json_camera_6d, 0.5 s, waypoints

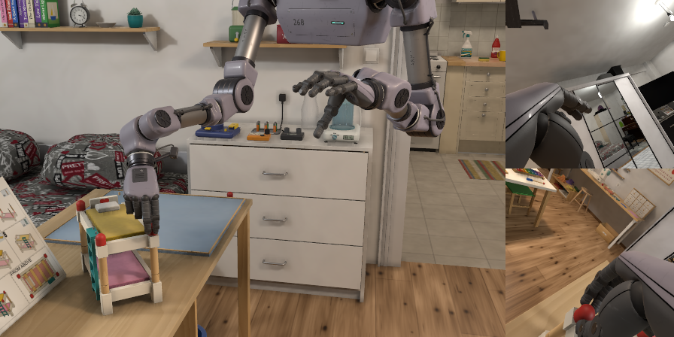R -231 132 1277, 3 97 25, 19 24 -95, 16, tips 14 31 124, 22 62 125, 5 61 126, -12 43 56, -28 40 51. L 113 -112 1088, -71 65 -28, 34 66 66, 96, tips 15 12 123, 26 -105 124, 5 -106 125, -16 -106 122, -40 -102 103. Base. Camera 679, 0 -96 -28
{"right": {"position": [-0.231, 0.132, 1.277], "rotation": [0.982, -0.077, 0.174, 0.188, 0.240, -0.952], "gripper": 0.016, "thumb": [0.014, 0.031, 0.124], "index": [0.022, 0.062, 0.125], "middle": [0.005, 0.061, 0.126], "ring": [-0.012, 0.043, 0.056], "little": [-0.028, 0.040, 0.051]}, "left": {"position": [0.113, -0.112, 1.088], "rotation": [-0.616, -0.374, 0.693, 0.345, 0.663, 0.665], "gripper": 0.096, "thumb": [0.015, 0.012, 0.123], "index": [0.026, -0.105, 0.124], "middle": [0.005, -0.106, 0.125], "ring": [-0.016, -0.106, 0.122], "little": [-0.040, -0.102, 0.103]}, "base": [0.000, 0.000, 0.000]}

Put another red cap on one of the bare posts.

{"right": {"position": [-0.230, 0.133, 1.278], "rotation": [0.982, -0.077, 0.174, 0.188, 0.241, -0.952], "gripper": 0.029, "thumb": [0.014, 0.023, 0.124], "index": [0.023, 0.071, 0.125], "middle": [0.005, 0.070, 0.126], "ring": [-0.012, 0.042, 0.059], "little": [-0.028, 0.039, 0.053]}, "left": {"position": [0.113, -0.112, 1.088], "rotation": [-0.616, -0.375, 0.693, 0.345, 0.662, 0.665], "gripper": 0.096, "thumb": [0.015, 0.012, 0.123], "index": [0.026, -0.105, 0.124], "middle": [0.005, -0.106, 0.125], "ring": [-0.016, -0.106, 0.122], "little": [-0.040, -0.102, 0.103]}, "base": [0.000, 0.000, 0.000]}
